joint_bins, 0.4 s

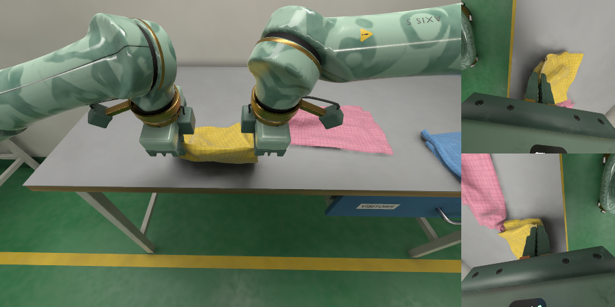R joints 130 25 -98 114 -118 98 150, 523 -61 229, 25 2 -97, -97 2 -25, 2. L joints 106 32 -73 119 125 -130 39, 525 106 228, 27 -1 -96, 96 -2 27, 4. Torso joints 125. Base. Head 0 48. Camera 253 0 515, 67 0 -74, 0 -100 0

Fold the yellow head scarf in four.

119 129 125 141 121 125 142 0 120 131 122 141 120 134 135 11 128 128 128 128 128 128
